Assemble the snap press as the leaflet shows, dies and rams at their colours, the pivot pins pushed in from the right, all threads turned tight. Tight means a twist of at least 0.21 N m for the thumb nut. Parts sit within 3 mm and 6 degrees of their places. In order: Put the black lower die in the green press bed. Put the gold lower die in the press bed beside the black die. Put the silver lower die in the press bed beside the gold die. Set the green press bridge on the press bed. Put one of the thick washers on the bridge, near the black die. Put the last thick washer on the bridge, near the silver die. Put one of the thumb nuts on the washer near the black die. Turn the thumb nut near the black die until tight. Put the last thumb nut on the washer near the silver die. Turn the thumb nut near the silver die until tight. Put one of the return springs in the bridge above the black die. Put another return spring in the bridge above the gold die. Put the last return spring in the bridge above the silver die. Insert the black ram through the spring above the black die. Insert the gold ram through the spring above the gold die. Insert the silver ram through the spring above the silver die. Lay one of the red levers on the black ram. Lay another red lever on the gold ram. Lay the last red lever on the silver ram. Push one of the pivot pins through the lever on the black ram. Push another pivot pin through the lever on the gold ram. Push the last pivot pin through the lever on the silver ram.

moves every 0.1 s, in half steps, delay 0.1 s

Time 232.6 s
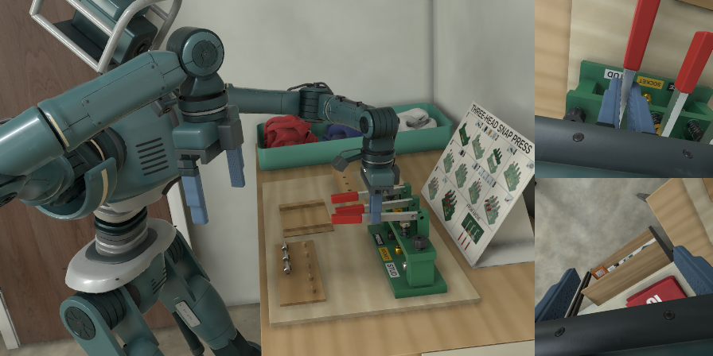C522 R474578433500600500537500593110e410546399 L541639518492600501495499600009e517589587

hold
L507500501
L513504501
L515504500499500498500
L513504501500500496500
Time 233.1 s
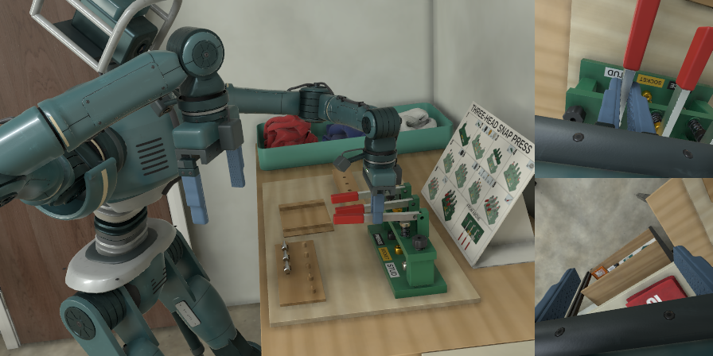C522 R474578433500600500537500593110e411546399 L543639518492600501495499600009e517589586

L512504501499500494500
L509506500500500491500
L506506499500500489500
L504506500500498491500
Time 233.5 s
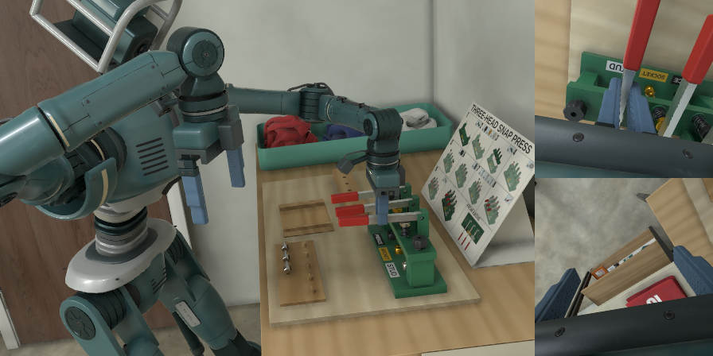C522 R474578433500600500537500593110e411546399 L545640518497600501495499600009e517590587

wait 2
L500500500500500500500
hold
L500500500500500500512
hold
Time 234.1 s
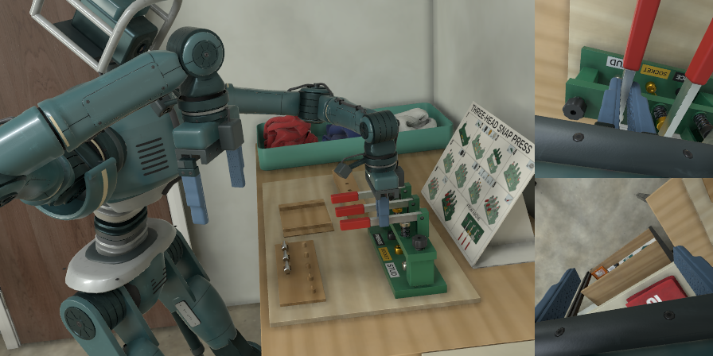C522 R474578433500600500537500593110e411546399 L546641518500600501495499600009e517590587

hold
hold
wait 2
L500488500
L498472501500502500500
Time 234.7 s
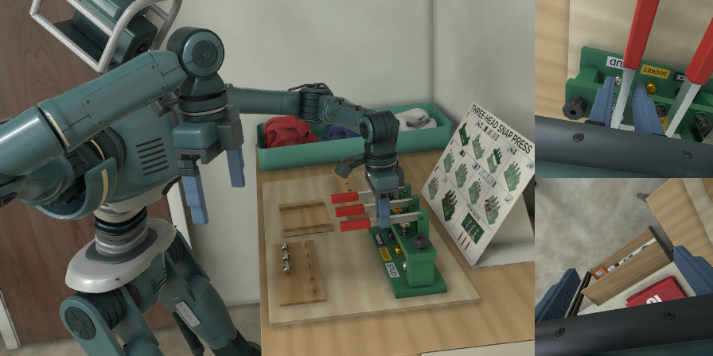C522 R474578433500600500537500593110e411546399 L546641518500600501495499600021e517590587

L489456505500506500500
L475450509500516500504
L452462520500538500500
L430486530500560500500
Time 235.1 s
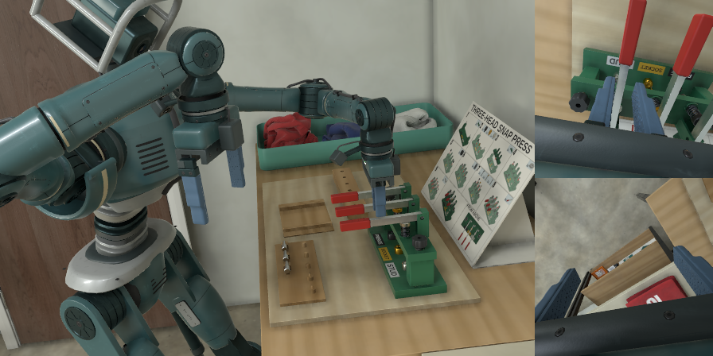C522 R474578433500600500537500593110e411546399 L543633519501600501500499600024e518587589

L416502534500572500500e488498551
L409510537501576502500e486498552
L409516537501576502500
L411526536501576502500
